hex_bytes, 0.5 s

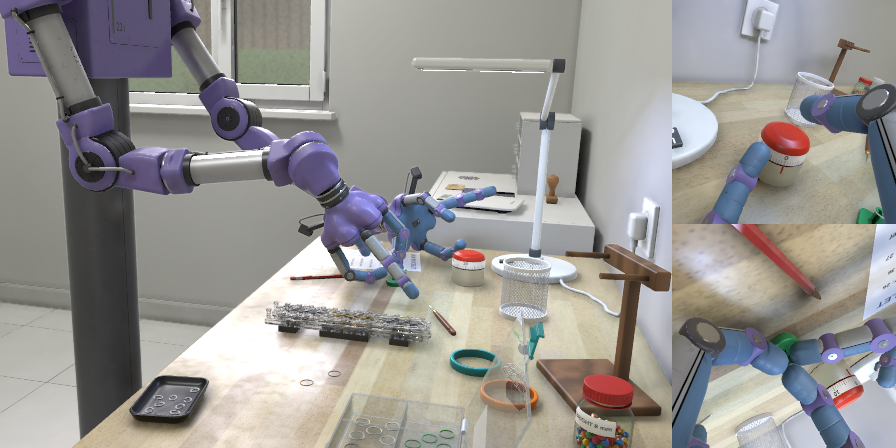R 109 367 1218, 57 81 16, 78 -59 21, 2, tips 0 -10 161, 134 0 167, 0 12 161, -131 0 169. L 241 300 1298, 59 -6 -81, -41 -88 -23, 45, tips 0 32 179, 146 0 158, 0 -32 179, -150 0 154. Camera 1130, 0 22 98, 100 -2 0

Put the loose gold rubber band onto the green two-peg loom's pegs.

7E88317958548157DBEFE8007EC80583C8007C98008008007928007AA800800800800800800C55800800800800800800800800800800800800
